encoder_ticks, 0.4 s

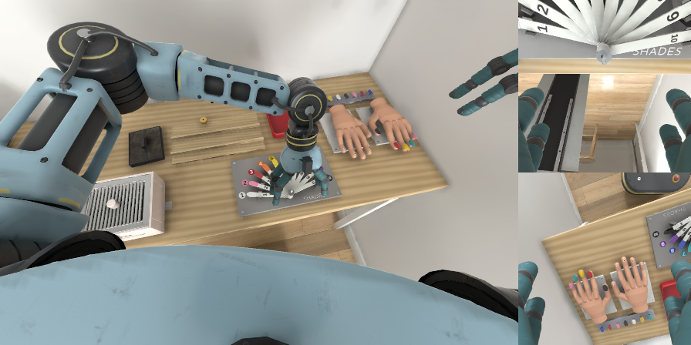R joints 3 132 11 108 -46 88 110, 385 -352 1163, 0 0 -100, 0 100 0, 112, tips 19 -66 131, 19 66 131, -19 66 131, -19 -66 131. L joints 93 9 -102 98 -64 73 9, 301 -72 932, -39 -12 -91, 30 -95 0, 106, tips 18 62 132, 19 -61 132, -19 -61 132, -19 61 132. Torso joints 697. Base. Head 6 63. Camera 116 5 1377, 45 5 -89, 11 -99 0
2079,3550,2170,3273,1523,3054,3301,112,19,-66,131,19,66,131,-19,66,131,-19,-66,131,3112,2154,885,3158,1323,2876,2150,106,18,62,132,19,-61,132,-19,-61,132,-19,61,132,697,0,0,2048,2118,2764

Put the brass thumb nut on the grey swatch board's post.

2078,3550,2170,3273,1523,3054,3301,112,19,-66,131,19,66,131,-19,66,131,-19,-66,131,3113,2161,885,3160,1324,2879,2146,103,18,57,131,19,-56,131,-19,-56,131,-19,57,131,697,0,0,2048,2117,2764
